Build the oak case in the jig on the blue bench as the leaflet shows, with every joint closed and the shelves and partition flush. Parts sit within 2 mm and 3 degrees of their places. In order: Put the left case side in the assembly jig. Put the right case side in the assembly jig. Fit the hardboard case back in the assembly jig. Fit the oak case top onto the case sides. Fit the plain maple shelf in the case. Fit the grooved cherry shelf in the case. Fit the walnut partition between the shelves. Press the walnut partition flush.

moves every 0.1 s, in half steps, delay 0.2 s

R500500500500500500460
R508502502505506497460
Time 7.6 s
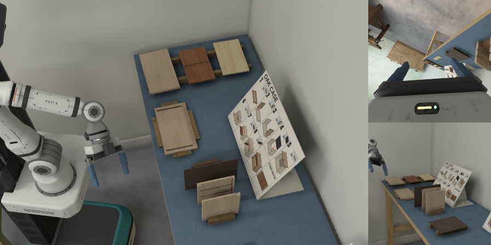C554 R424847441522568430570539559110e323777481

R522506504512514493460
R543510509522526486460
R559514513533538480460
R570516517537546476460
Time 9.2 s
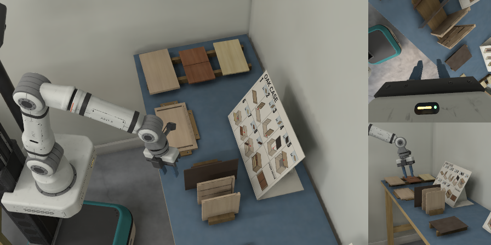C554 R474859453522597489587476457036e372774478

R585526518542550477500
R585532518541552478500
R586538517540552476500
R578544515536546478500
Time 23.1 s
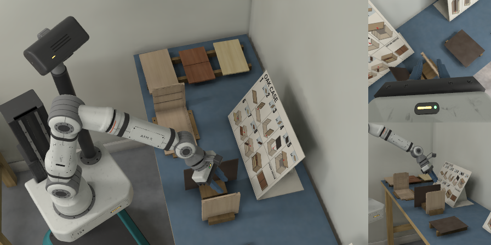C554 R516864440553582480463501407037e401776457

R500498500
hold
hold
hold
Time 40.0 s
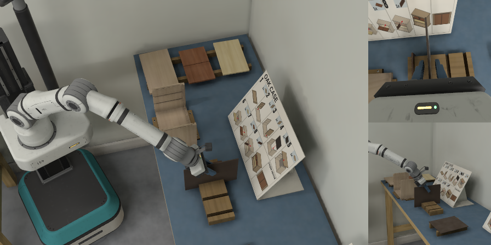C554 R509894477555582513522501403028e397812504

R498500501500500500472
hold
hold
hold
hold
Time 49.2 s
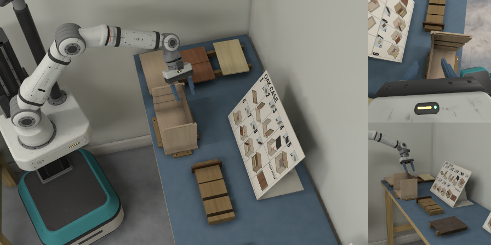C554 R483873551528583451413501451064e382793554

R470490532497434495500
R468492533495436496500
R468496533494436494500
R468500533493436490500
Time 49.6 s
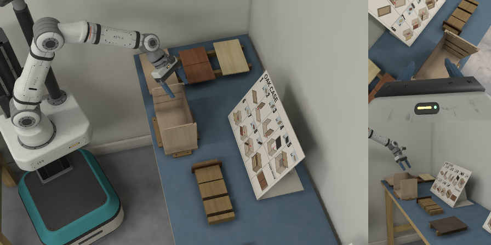C554 R477870557550581469445502417078e367783550

R466504534492436489500
R464506535490436490500
R465510537489436488500
R464512538487436484500
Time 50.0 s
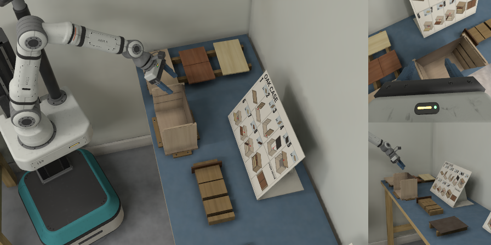C554 R470869564564576491487499401078e355778546

R460516540485438481500
R456518542485438476500
R454522545484438475500
R453522543481442469500
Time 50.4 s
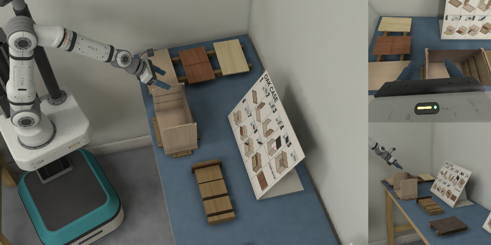C554 R463872571570570515531489406078e349776543

R451524544479444466500
R451528544480444463500
R452534546479444461500
R451540549478446459500
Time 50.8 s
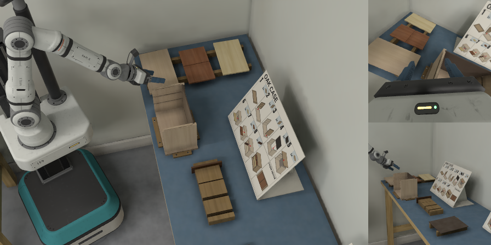C554 R455875579573560534559471424078e347775543

R451542552479448457500
R453546552478450455500
R454550554479452452500
R457554559481454451500
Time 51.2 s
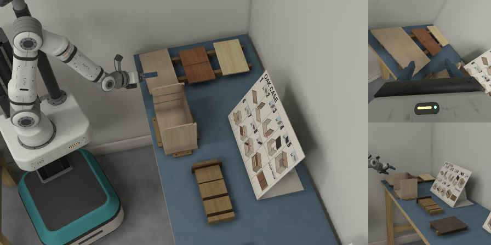C554 R444883590570545556570440461078e355778545

R462556564482456450500
R471554564484462454500
R480548561487468459500
R488534550491478471500
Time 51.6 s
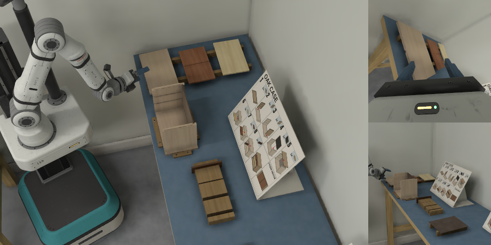C554 R435894602562532572553415492078e372786551

R494524535494486480500
R497514520496492488500
R499508512499494494500
hold
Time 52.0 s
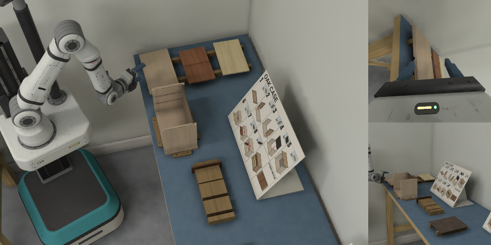C554 R433901612555525579534406506078e383796559

hold
hold
R500500500
R501502502499500498500
R505512513501500493500
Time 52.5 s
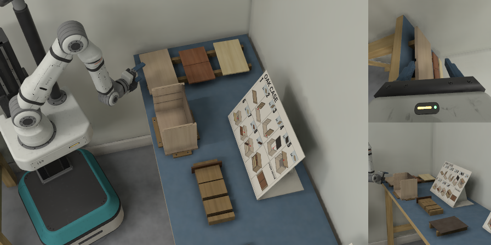C554 R432903614554524581530405508078e385797560

R511522524501500490500
R517526532502500492500
R520516533502500495500
R520510533
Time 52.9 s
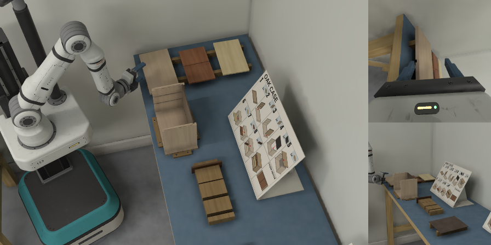C554 R433905616554521581526404508078e388800563

R522508533
R521508530
R516506525
R511504517
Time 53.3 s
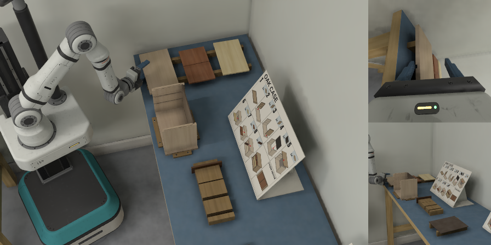C554 R438908623555519581524403507078e390805568

R508502511
hold
hold
hold
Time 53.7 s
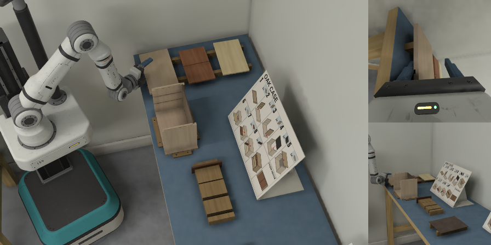C554 R441909627555520581524403507078e391806570

R500500500500502500460
R500500500500500500460
R500500500500500500460
R502498499500500500460
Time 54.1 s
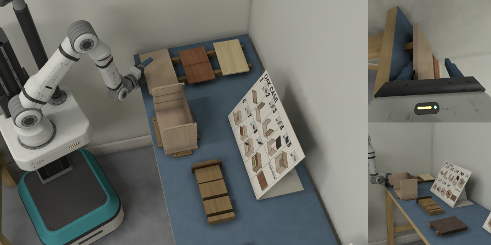C554 R441909627555520581524403507074e391806571

R500498500499500498460
R500498500499500498460
R500500500500500500460
R500500500500500500466
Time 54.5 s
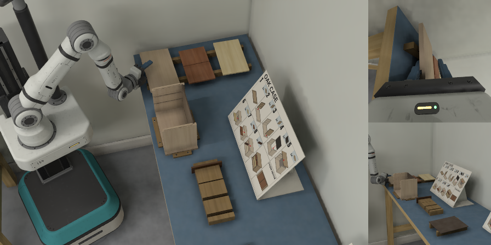C554 R441909627555520581524403507043e391806571

hold
hold
hold
hold
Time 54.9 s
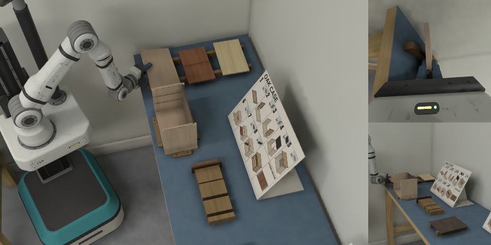C554 R441909627555519581523403507013e391806571

hold
hold
R492484498
R485460492
R481426481497500495500
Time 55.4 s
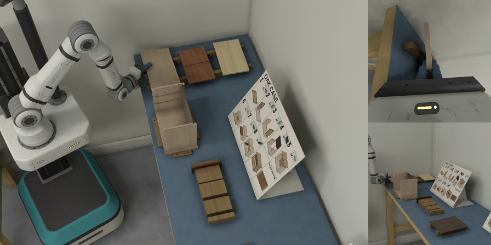C554 R441909627556518581522403506012e391807571

R480404467497498486500
R487392450496498480500
R493392436494498476500
R503400421496500475500
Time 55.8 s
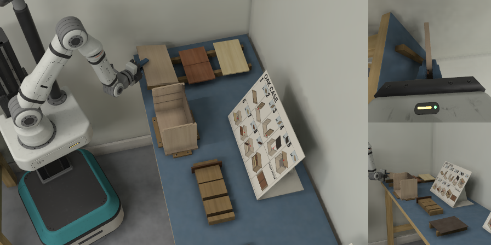C554 R438899625556519581521403508012e381796565

R515412410498500479500
R526430397500500484500
R534444391502500487500
R540460385504502491500
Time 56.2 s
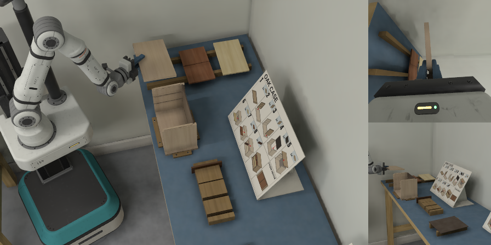C554 R437876608557513581505401512012e367783550

R544470383508502494500
R547484381510504497500
R550494382509504500500
R548506383509502500500
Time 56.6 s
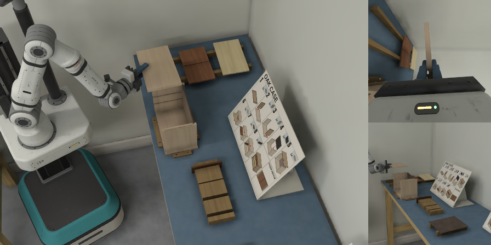C554 R445867585558507581499400510012e365781537

R546518387509502500500
R540534406508502502500
R530542429505502502500
R518538458
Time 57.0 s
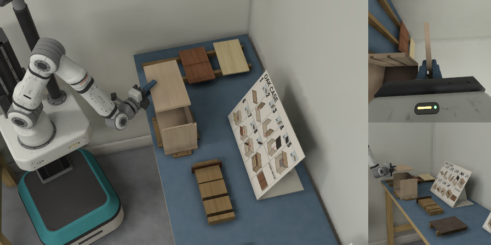C554 R454868562559503580500400504012e373786525

R512528475502502499500
R505516488
R502510492502500499500
hold
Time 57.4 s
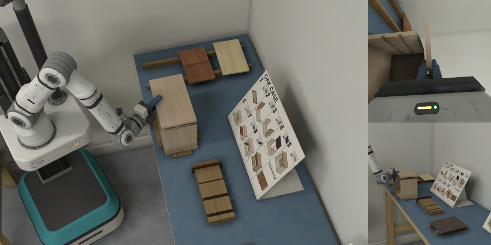C554 R458875551560501580501400501012e381793518

R499502498
hold
hold
R503498501499502503500
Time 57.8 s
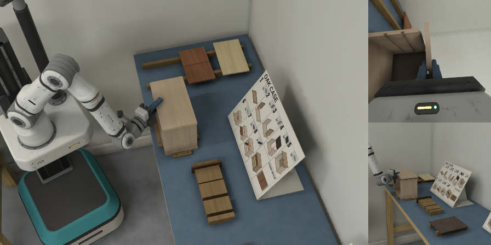C554 R459877550560501580501400500012e383794517

R504500503
R501502502
R500508500500500496500
hold
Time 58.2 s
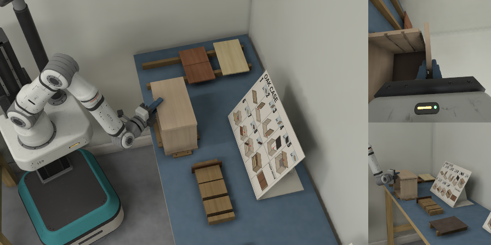C554 R459878550561502579503400501012e382794517

hold
hold
hold
hold
R500502500
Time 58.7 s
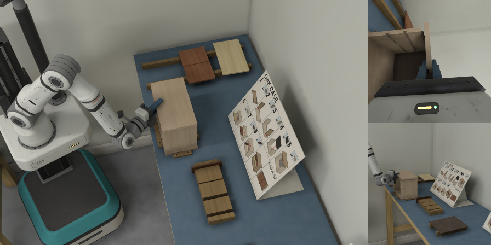C554 R459879550561501579502400501012e383795517

R500506500
R500508500
R500506500
hold
hold
